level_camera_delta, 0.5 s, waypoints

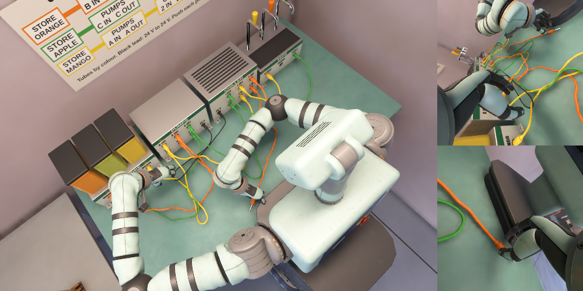R 21 1074 236, -3 100 -10, 92 -1 -38, 20, tips 12 23 104, 17 55 105, 3 55 105. L -286 957 285, -7 99 10, -77 1 -63, 39, tips 12 -13 104, 18 -65 105, 4 -65 105. Base. Camera 1104, -10 92 39, 99 10 0

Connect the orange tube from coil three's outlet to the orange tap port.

R500517500500502500499t500500500i500500500m500501500 L500500500500500500501t500499500i500499501m500500500 B500500500
